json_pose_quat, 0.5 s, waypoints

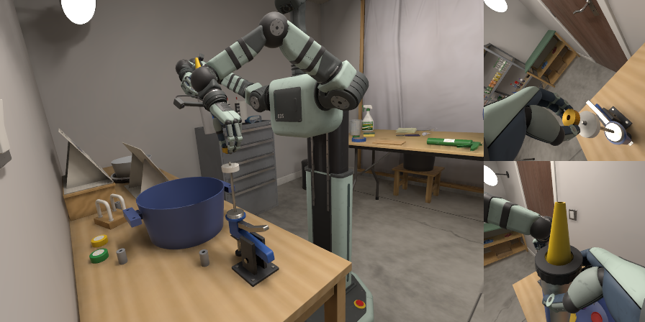R 402 -152 482, -39 66 -64, 87 50 -1, 46, tips 13 9 104, 18 67 105, 3 68 106, -11 64 102. L 501 161 321, -1 1 -100, 8 -100 -1, 18, tips 12 -24 104, 20 -56 106, 4 -53 105, -8 -36 47. Base. Camera 801 684 433, -53 -82 -24, -82 56 -10
{"right": {"position": [0.402, -0.152, 0.482], "rotation": [0.372, -0.455, -0.782, -0.209], "gripper": 0.046, "thumb": [0.013, 0.009, 0.104], "index": [0.018, 0.067, 0.105], "middle": [0.003, 0.068, 0.106], "ring": [-0.011, 0.064, 0.102]}, "left": {"position": [0.501, 0.161, 0.321], "rotation": [0.003, -0.999, -0.041, 0.003], "gripper": 0.018, "thumb": [0.012, -0.024, 0.104], "index": [0.020, -0.056, 0.106], "middle": [0.004, -0.053, 0.105], "ring": [-0.008, -0.036, 0.047]}, "base": [0.000, 0.000, 0.000]}

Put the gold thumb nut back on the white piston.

{"right": {"position": [0.402, -0.152, 0.483], "gripper": 0.031, "thumb": [0.014, 0.032, 0.100], "index": [0.018, 0.056, 0.104], "middle": [0.003, 0.060, 0.103], "ring": [-0.011, 0.061, 0.102]}, "left": {"position": [0.501, 0.162, 0.307], "rotation": [0.013, -0.999, -0.045, 0.001], "gripper": 0.003, "thumb": [0.014, -0.045, 0.097], "index": [0.018, -0.042, 0.101], "middle": [0.004, -0.046, 0.102]}}
